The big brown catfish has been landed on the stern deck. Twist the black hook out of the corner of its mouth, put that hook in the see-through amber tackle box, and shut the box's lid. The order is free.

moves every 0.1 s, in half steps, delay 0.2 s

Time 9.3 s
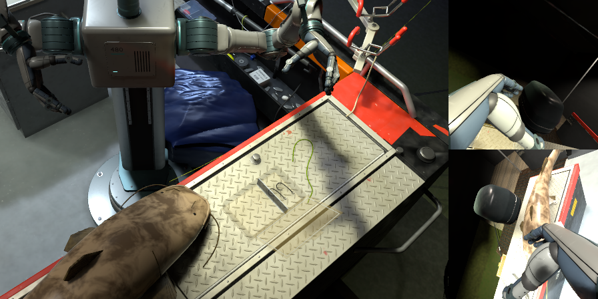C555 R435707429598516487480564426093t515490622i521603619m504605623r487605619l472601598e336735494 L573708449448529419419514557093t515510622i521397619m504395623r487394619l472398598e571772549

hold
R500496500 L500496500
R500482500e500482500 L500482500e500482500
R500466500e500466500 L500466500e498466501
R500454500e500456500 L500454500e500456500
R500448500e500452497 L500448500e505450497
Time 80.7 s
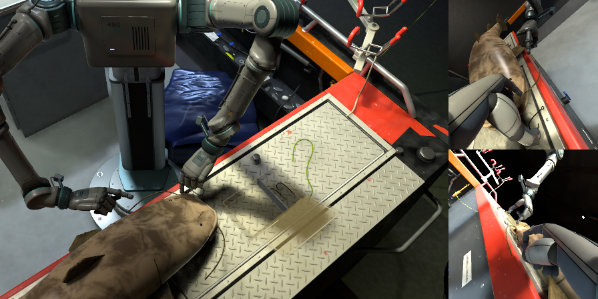C555 R452822413564576487577438515000t533578595i529611616m506529574r492526569l481529564e374729446 L508813435502600497568501573038t515492618i515414619m506464587r492469578l482468570e551687475

L500510500t502489492i502509493
L500508500t501489495i501510498
L500510500t501489497i501512499
L500512500t500492499i500505499
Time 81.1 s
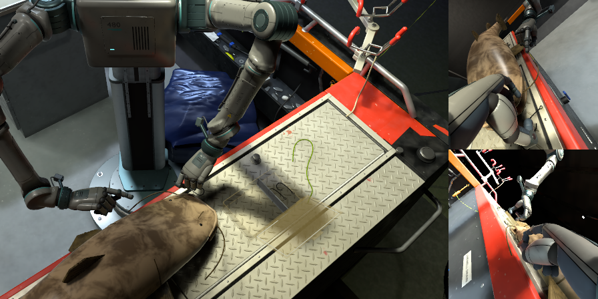C555 R452822413564576487577438515000t533578595i529611616m506529574r492526569l481529564e374729446 L508815435502600497568501573021t517480606i517425606m506464587r492469578l482468570e551688474

L500512500t500498499i500502499m500500499r500501498l501500499
L500512500t500501500i500503500m500499500r499500500l500500501
L500514500t501500500i501504500l500500501
L500514500t501497500m500500501
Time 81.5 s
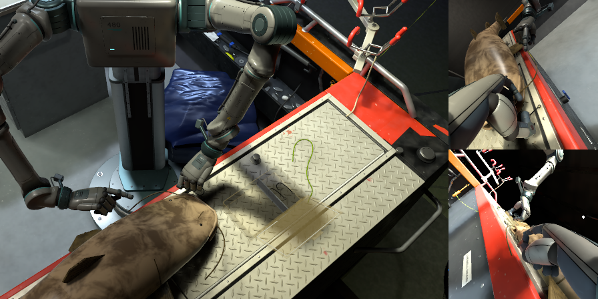C555 R452822413564576487577438515000t533578595i529611616m506529574r492526569l481529564e374729446 L508817435502600497568501573009t517472604i518432605m506464586r492469578l482468570e551690472

L500514500t500496500i500502500
L502514499t500499500r500500499
L500514500t500497499i500505498m500501498r501501497l501500498
L500512500t500501500i500501500m500500499r500500499l501500500
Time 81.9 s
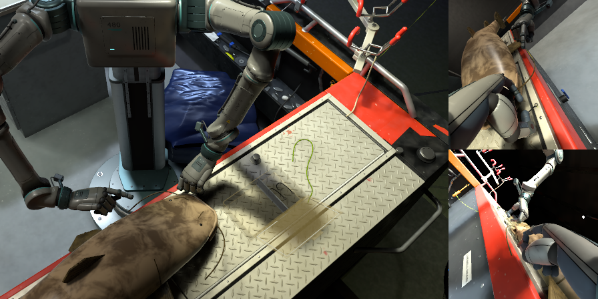C555 R452822413564576487577438515000t533578595i529611616m506529574r492526569l481529564e374729446 L508821435502600497568500573005t518470604i518436605m506464587r491468579l481468571e550693470

Lt500497499i501504498m500500498r500501498l501500499
Lt500499501i500498501m500499502r500500501l500499501
hold
Lm500499503
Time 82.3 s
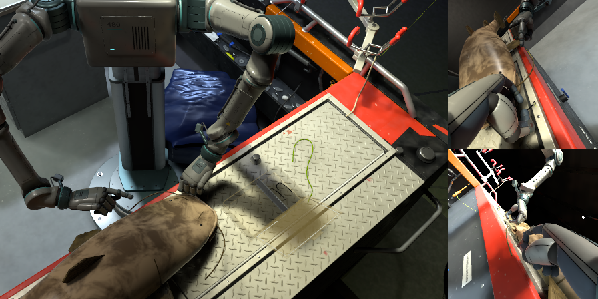C555 R452822413564576487577438515000t533578595i529611616m506529574r492526569l481529564e374729446 L508822435502600497568501573002t518469603i519439604m506464585r491469577l482468570e550694469

L507502500500496500500
L520504500501488502500
L532504500504480502500m500499501
L540504501505474504500
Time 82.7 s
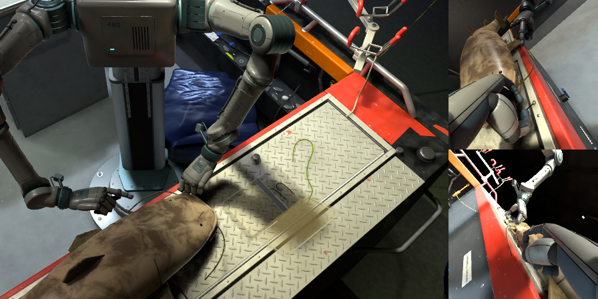C555 R451822413564576487577438515000t533578595i529611616m506529574r492526569l481529564e374729446 L511822436501600497564501577002t518468604i519437605m506464587r491469578l481467570e551694470

L537508500502476503500
L526516501501484502500m500500499
L513520501503492500500e509520499
L506522498502496499500
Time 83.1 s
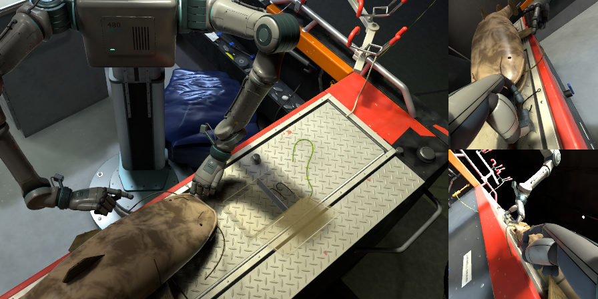C555 R452822413564576487577438515000t533578595i529611616m506529574r492526569l481529564e374729446 L517824436500600499553501585003t518468604i519437605m506463588r491469578l481467570e554695472

L502518496i499499500
hold
Li499498500
hold
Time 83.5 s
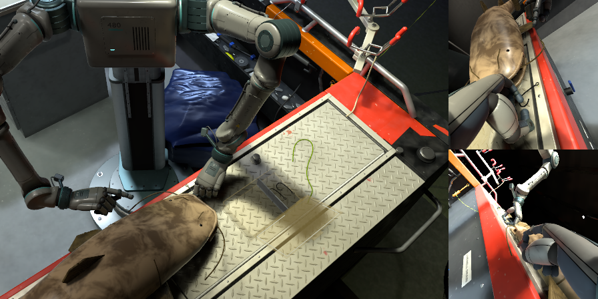C555 R452822413564576487577438515000t533578595i529611616m506529574r492526569l481529564e374729446 L518828436500600499551501586002t518468604i518438604m506463587r491469578l481467570e555698471

hold
L499500498i499498500
L499502498
L499502498
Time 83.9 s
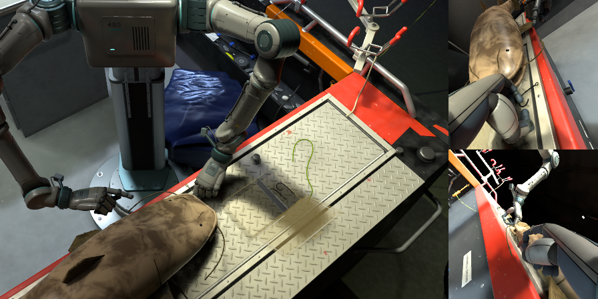C555 R452822413564576487577438515000t533578595i529611616m506529574r492526569l481529564e374729446 L518828436500600499551501586003t518468604i518437604m506463587r491469578l481467570e554698471

L499502498
Li499497501
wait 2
Lt500495500i500503500
Li501504500
hold
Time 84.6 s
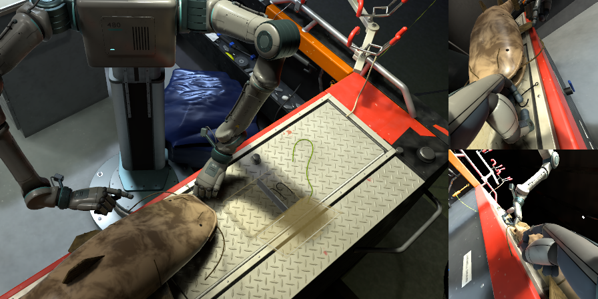C555 R452822413564576487577438515000t533578595i529611616m506529574r492526569l481529564e374729446 L518828436500600499551501586000t518466604i518438604m506463587r491469578l481467570e554699471

Lt500497500i501504500
L501502502i500504499
Li500504499
Lt500504500i500505499
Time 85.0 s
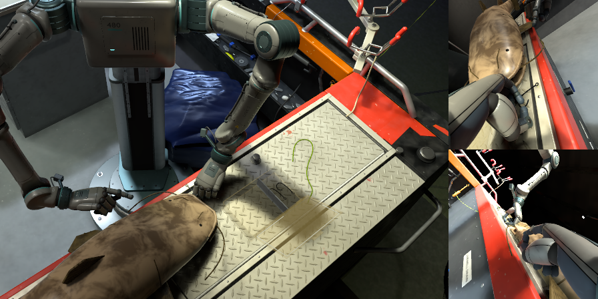C555 R452822413564576487577438515000t533578595i529611616m506529574r492526569l481529564e374729446 L518828436500600499551501586000t518462604i519443604m506463587r491469578l481467570e554699470

L500502500t500501499i500502499m500500499r500500499l501500500
Lt501497498i501503498m500502496r500501496l501501497
L500502500i501503498m500502496l502501496
Lt500496499m500502496r500501496
